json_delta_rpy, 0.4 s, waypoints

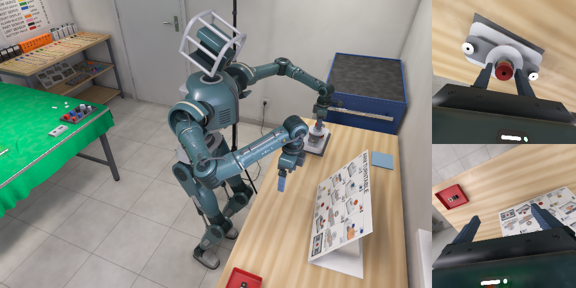R 487 -252 316, 0 0 -100, 0 100 0, 110. L 444 417 124, -1 0 -100, 25 -97 -1, 49. Base. Camera 669 -992 1037, -42 67 -61, 86 51 -3

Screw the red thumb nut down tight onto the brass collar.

{"left": {"position": {"x": -11.3, "y": -6.2, "z": 61.1}, "rotation": {"roll": 0.0, "pitch": -0.1, "yaw": 9.6}}, "base": {"forward": 0.0, "left": -0.1, "turn_left": 0.0}}
